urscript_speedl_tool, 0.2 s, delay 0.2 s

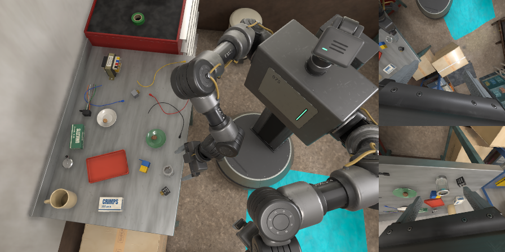R -50 1039 211, -60 79 -15, 24 0 -97, 100. L 149 745 -55, 0 100 0, 64 0 -77, 110. Base. Camera 1135, -2 94 34, 100 2 0

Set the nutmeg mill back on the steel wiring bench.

speedl(in_tool([0.004, -0.003, -0.039, 0.00, 0.00, 0.00]), a=5) # right
rq_move(22) # right
speedl(in_tool([0.000, 0.000, 0.000, 0.00, 0.00, 0.00]), a=5) # left
rq_move(0) # left
set_base([0.000, 0.000, 0.00])
